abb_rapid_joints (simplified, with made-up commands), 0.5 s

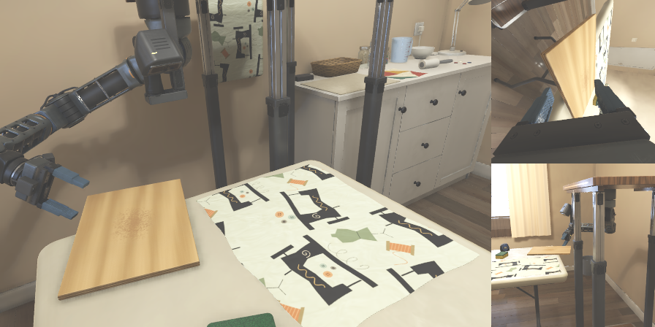R joints 33 66 -91 98 127 -80 -4, 662 261 850, -70 53 -48, -50 12 86, 78. Torso joints 244. Camera 602 1026 1231, -41 -80 -44, -87 48 -6
MoveAbsJ [32.8,66.5,-91.5,98.4,126.8,-80.0,-4.0], v10, fine, tool0;
g_MoveTo 78.2;
Set_torso [243.7];

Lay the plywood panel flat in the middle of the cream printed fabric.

MoveAbsJ [32.6,65.3,-92.1,97.6,126.4,-80.5,-4.9], v30, fine, tool0;
g_MoveTo 78.0;
